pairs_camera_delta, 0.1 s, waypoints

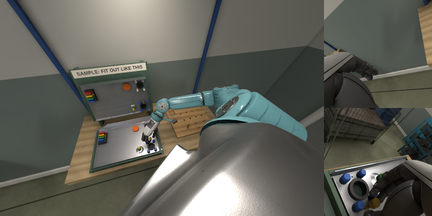R -65 177 635, -3 69 72, -75 46 -47, 23, tips 15 28 124, 24 65 125, 6 66 125. L -447 333 204, 0 69 72, 76 46 -45, 96, tips 15 12 123, 21 -106 124, 4 -106 125. Base. Head -50 46. Camera 633, 0 -69 -72

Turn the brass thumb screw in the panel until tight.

R: position x=-1 y=-1 z=-1 rotation rx=+0.5 ry=-19.4 rz=-20.2 grip=-1 thumb thumb_x=-1 thumb_y=+1 thumb_z=+0 index index_x=+0 index_y=+0 index_z=+0 middle middle_x=+0 middle_y=+0 middle_z=+0 | L: position x=+0 y=+0 z=+0 rotation rx=+0.0 ry=+0.0 rz=+0.0 | base forward=+0 left=+0 turn_left=+0.0 | head pan=+0.3 tilt=+0.0
